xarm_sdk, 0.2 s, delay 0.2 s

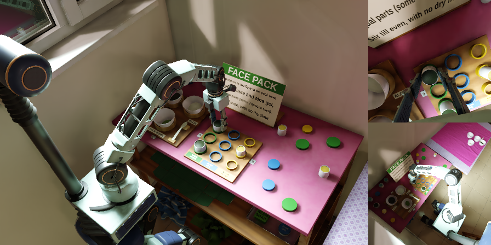R 535 -82 39, 0 -1 -100, -17 -98 1, 51. Base. Camera -272 -727 1146, 47 51 -72, 62 -77 -13
arm.set_servo_cartesian([535.5, -82.5, 38.9, 179.4, 0.0, -10.0])
arm.set_gripper_position(314)
base.move(0.0, 0.0, 0.0)

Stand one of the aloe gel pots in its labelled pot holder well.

arm.set_servo_cartesian([535.4, -82.4, 42.8, 179.4, -0.1, -10.0])
arm.set_gripper_position(350)
base.move(0.0, -0.1, 0.0)
